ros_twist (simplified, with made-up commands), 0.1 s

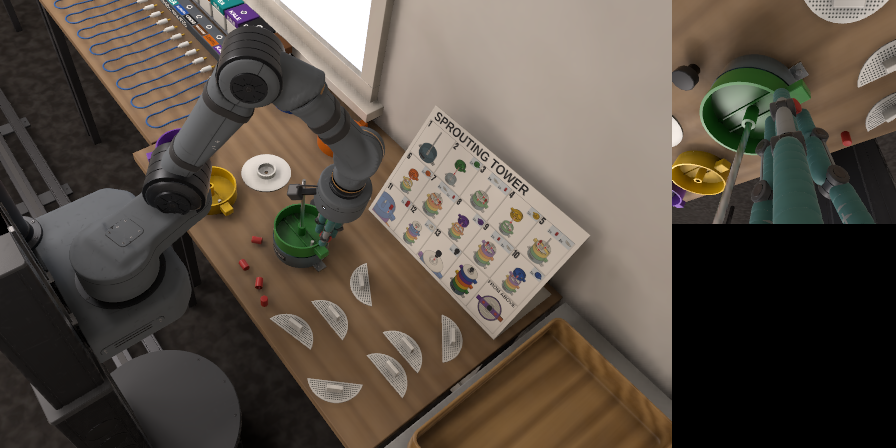R 451 -91 112, -2 19 -98, 14 -97 -19, 20. Base. Camera -21 -618 1092, 41 44 -80, 79 -61 8

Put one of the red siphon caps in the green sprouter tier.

twist: {linear: {x: -0.021, y: -0.010, z: -0.059}, angular: {x: 0.04, y: 0.02, z: -0.32}}
gripper: {position: 0.017}
cmd_vel: {linear: {x: 0.000, y: 0.000}, angular: {z: 0.00}}
